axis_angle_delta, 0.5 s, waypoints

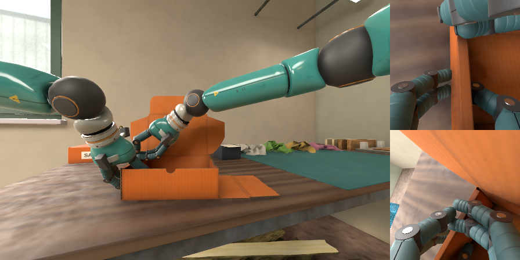R 583 171 87, 22 75 -62, 56 -62 -55, 0, tips 0 -7 145, 12 6 145, -12 -2 137. L 533 169 22, 56 -11 -82, -5 -99 11, 4, tips 0 11 143, 12 -10 145, -12 -10 145. Base. Head 0 0. Camera 182 0 162, 100 0 0, 0 -100 0

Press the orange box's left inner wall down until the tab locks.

right position: -0.3 -2.9 2.9; rotation: -0.80 -0.01 -0.60 0.4; thumb: 0.0 0.8 -0.5; index: 0.0 -0.4 -0.3; middle: 0.0 0.6 0.5
left position: -0.1 0.0 -0.2; rotation: -0.82 0.31 -0.49 1.3; gripper: 0.0; thumb: 0.0 -0.8 -0.4; index: 0.0 0.7 -0.2; middle: 0.0 0.8 -0.2
base: 0.0 0.0 0.0
